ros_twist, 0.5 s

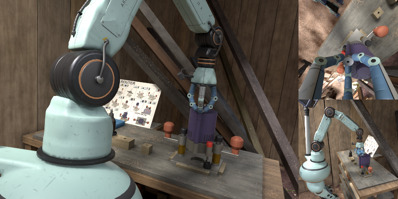R 332 -289 252, 0 -1 -100, 99 -12 0, 21, tips 0 -19 146, 16 9 145, -16 9 145. Base. Camera -511 -214 422, 97 13 -18, 15 -98 9

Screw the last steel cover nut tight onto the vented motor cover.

twist: {linear: {x: 0.000, y: -0.001, z: 0.000}, angular: {x: -0.01, y: -0.02, z: -2.08}}
gripper: {position: 0.006}
thumb: {thumb_x: 0.000, thumb_y: 0.000, thumb_z: 0.000}
index: {index_x: 0.000, index_y: 0.000, index_z: 0.000}
middle: {middle_x: 0.000, middle_y: 0.000, middle_z: 0.000}
cmd_vel: {linear: {x: 0.000, y: 0.000}, angular: {z: 0.000}}
